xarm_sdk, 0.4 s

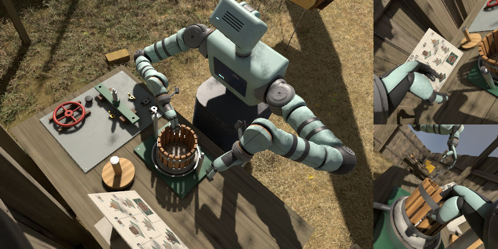R 446 -6 108, 13 49 -86, 36 79 50, 9, tips 13 29 103, 17 54 105, 4 47 105. L 516 273 258, 0 0 -100, -98 21 0, 44, tips 12 -11 105, 18 -68 106, 3 -68 105. Base. Camera 871 415 1042, -43 -36 -83, -73 68 8
right.set_servo_cartesian([445.8, -6.1, 107.9, 149.9, -4.3, 157.8])
right.set_gripper_position(100)
right.move_thumb(12.7, 28.5, 103.4)
right.move_index(17.0, 53.9, 104.5)
right.move_middle(3.8, 47.4, 104.6)
left.set_servo_cartesian([516.0, 273.4, 257.9, 180.0, 0.0, -102.3])
left.set_gripper_position(464)
left.move_thumb(12.2, -11.3, 105.0)
left.move_index(17.8, -67.9, 105.5)
left.move_middle(3.3, -67.8, 105.4)
base.move(0.0, 0.0, 0.0)

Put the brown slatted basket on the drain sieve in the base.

right.set_servo_cartesian([445.5, -5.8, 125.6, 149.5, -4.3, 157.8])
right.set_gripper_position(160)
right.move_thumb(12.8, 25.1, 103.3)
right.move_index(17.0, 57.5, 104.4)
right.move_middle(3.8, 50.9, 104.5)
left.set_servo_cartesian([515.8, 273.5, 257.9, 179.9, 0.0, -102.3])
left.move_thumb(12.3, -11.3, 105.0)
left.move_index(18.5, -68.6, 105.1)
left.move_middle(2.5, -68.5, 105.9)
base.move(0.0, 0.1, 0.0)
